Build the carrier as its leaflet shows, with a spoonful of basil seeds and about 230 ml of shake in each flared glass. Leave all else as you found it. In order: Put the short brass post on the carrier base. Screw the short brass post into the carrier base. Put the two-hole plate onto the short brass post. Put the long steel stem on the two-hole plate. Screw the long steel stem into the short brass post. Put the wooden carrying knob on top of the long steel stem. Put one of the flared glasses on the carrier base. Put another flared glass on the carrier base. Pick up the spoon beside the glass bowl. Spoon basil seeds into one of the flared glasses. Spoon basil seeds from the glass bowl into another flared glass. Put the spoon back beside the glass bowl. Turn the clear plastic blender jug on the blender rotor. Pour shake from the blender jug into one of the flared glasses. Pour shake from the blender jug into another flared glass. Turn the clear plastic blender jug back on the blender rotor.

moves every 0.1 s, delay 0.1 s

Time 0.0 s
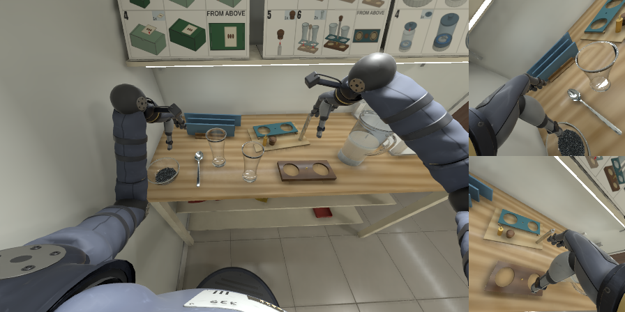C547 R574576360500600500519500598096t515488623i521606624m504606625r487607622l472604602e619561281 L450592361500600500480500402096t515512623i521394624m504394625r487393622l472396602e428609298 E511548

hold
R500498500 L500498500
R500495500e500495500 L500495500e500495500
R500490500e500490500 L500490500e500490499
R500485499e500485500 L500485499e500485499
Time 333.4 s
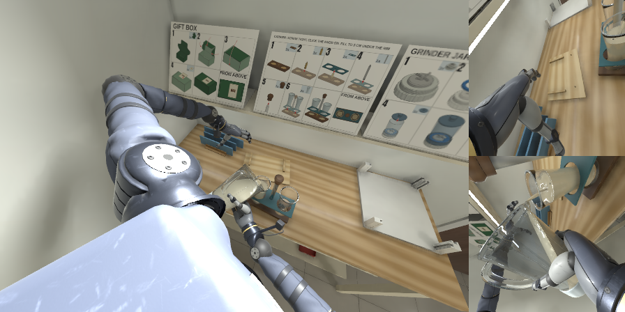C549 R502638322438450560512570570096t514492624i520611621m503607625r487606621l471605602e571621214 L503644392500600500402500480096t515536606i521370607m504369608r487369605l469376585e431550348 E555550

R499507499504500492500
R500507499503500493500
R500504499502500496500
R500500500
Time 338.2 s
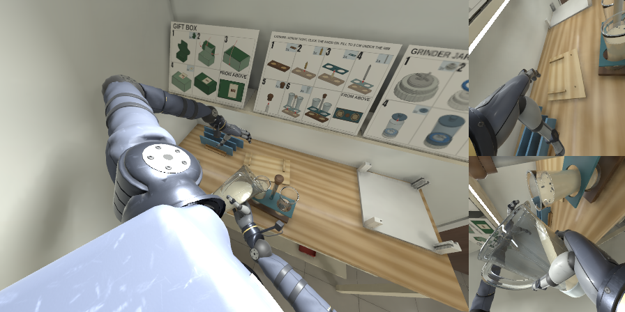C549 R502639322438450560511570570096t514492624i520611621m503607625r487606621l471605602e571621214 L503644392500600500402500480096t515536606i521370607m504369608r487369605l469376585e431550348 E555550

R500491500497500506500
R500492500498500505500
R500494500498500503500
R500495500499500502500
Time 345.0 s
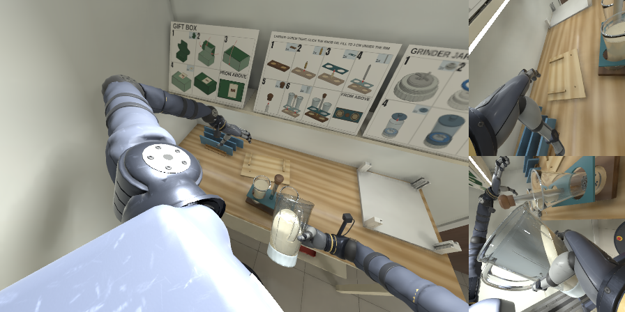C549 R551641289412454489458565563096t513491623i520611621m503606625r487605622l471605602e602586229 L503644392500600500402500480096t515536606i521370607m504369608r487369605l469376585e430550348 E555550

hold
hold
hold
hold
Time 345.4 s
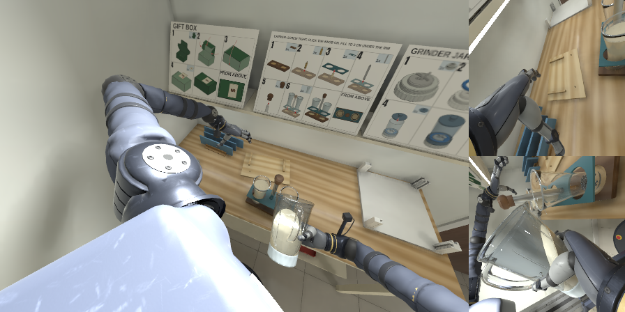C549 R551641289412454489457565562096t513491623i520611621m503606625r487605622l471605602e602586229 L503644392500600500402500480096t515536606i521370607m504369608r487369605l469376585e430550348 E555550

hold
hold
hold
hold
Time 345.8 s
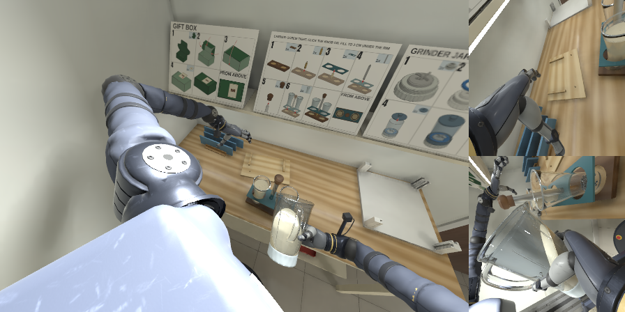C549 R551641289412454489457565563096t513491623i520611621m503606625r487605622l471605602e602586229 L503644392500600500402500480096t515536606i521370607m504369608r487369605l469376585e430550348 E555550

hold
hold
hold
R499497500498500500500
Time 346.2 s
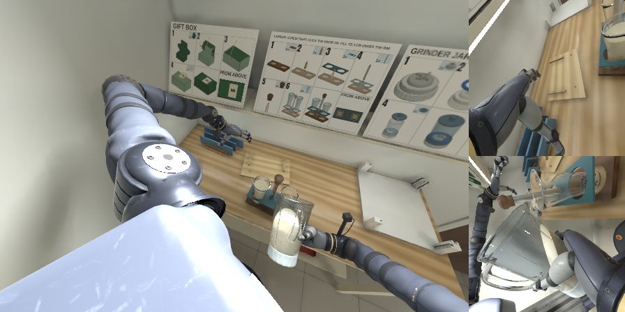C549 R551641289412454489457565563096t513491623i520611621m503606625r487605622l471605602e602586229 L503644392500600500402500480096t515536606i521370607m504369608r487369605l469376585e430550348 E555550

R499495500497500501500
R500493500495500502500
R500492499493500502500
R499492499492500502500
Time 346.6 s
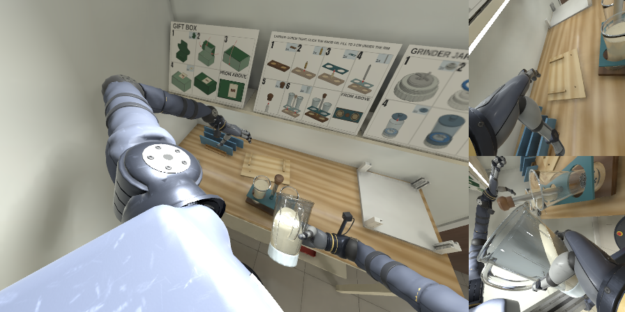C549 R551639289413451492456569558096t513491623i520611621m503606625r487605622l471605602e603584229 L503644392500600500402500480096t515536606i521370607m504369608r487369605l469376585e430550348 E555550

R499492500493500502500
R499493501494500501500
R499494500495500501500
R499495500497500501500
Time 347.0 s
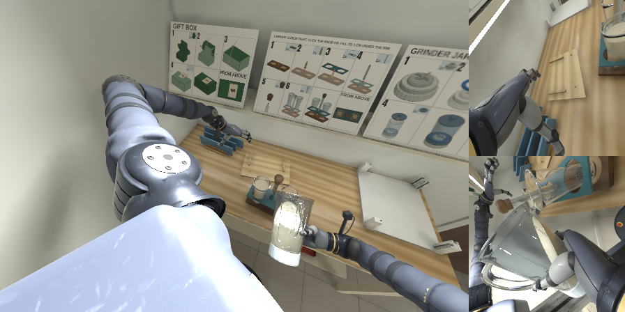C549 R551636289414449497455573551096t514491623i520611621m503606625r487605622l471605602e605581229 L503644392500600500402500480096t515536606i521370607m504369608r487369605l469376585e430550348 E555550

R500495500498500501500
R500495500498500501500
R500495500497500501500e503500497
R499496500497500501500e503501495
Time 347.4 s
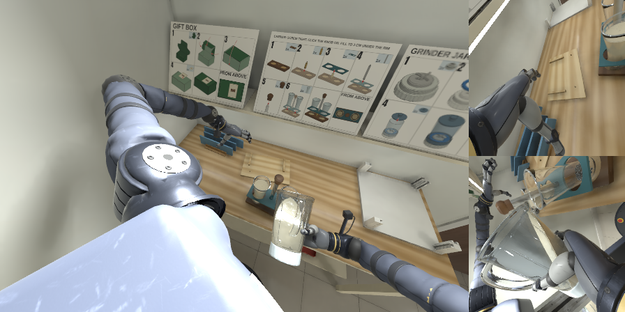C549 R551635290415448499454574549096t514491623i520611621m503606625r487605622l471605602e605580228 L503644392500600500402500480096t515536606i521370607m504369608r487369605l469376585e430550348 E555550

R499496499e503501495
R499495500498500500500
R499495500497500500500
R499495500497500501500
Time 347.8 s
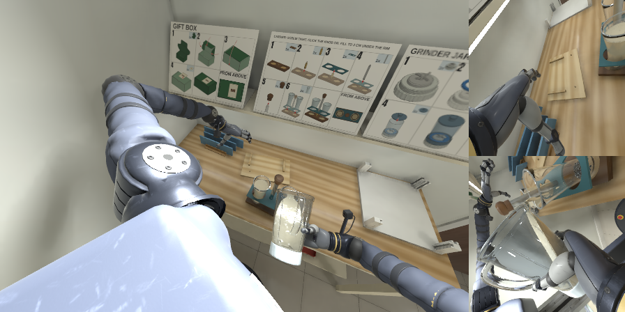C549 R551634290415447500453575546096t514491623i520611621m503606625r487605622l471605602e606580227 L503644392500600500402500480096t515536606i521370607m504369608r487369605l469376585e430550348 E555550

R500496500498500501500
R500496500498500501500
R499496500497500501500
R499495500497500501500
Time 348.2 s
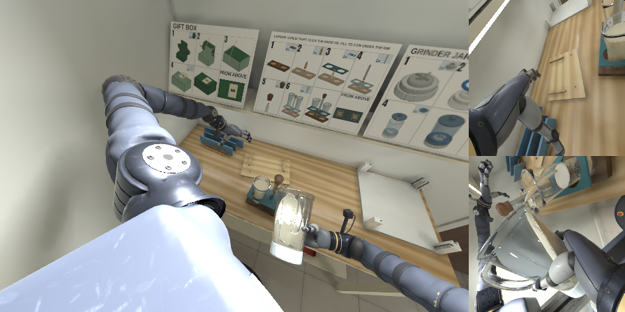C549 R551633290416446502452576544096t514491623i520611621m503606625r487605622l471605602e607579227 L503644392500600500402500480096t515536606i521370607m504369608r487369605l469376585e430550348 E555550

R499495500
R499495500498500500500
R500496500497500500500
R500496500497500501500
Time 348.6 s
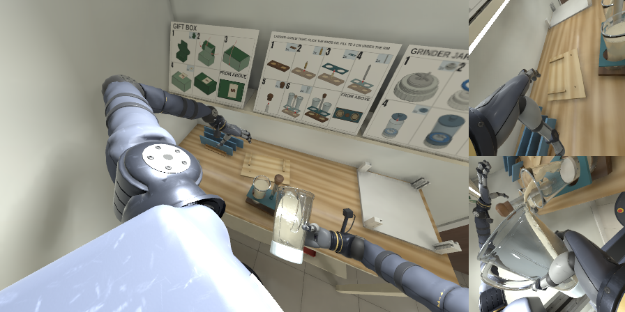C549 R551632291416446504452577541096t514491623i520611621m503606625r487605622l471605602e607578227 L503644392500600500402500480096t515536606i521370607m504369608r487369605l469376585e430550348 E555550

R499496500498500501500
R499496500498500501500
R499496500498500500500
R499496500498500500500
